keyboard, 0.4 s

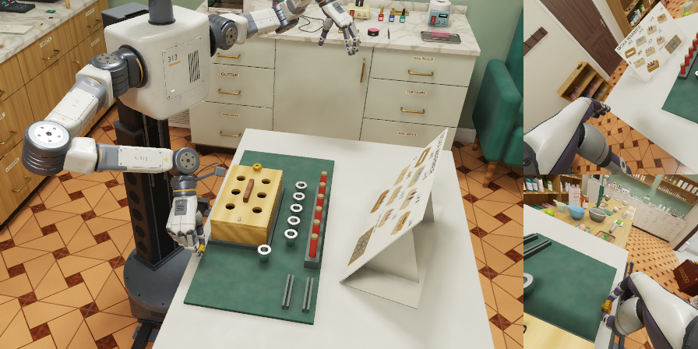R -144 905 942, 27 96 -6, -22 1 -97, 9, tips 15 30 124, 15 65 125, 6 44 66, -10 40 58, -21 40 53. L 254 617 1590, 0 100 0, -78 0 62, 96, tips 15 12 123, 21 -106 124, 4 -106 125, -13 -107 122, -28 -104 102. Base. Camera 1810, 1 58 81, 100 -2 0

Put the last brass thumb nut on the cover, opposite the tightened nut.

R> d11 r3 s17 i4 j16 x9 middle 0 1 -3 ring 0 1 -1 little 0 1 -1
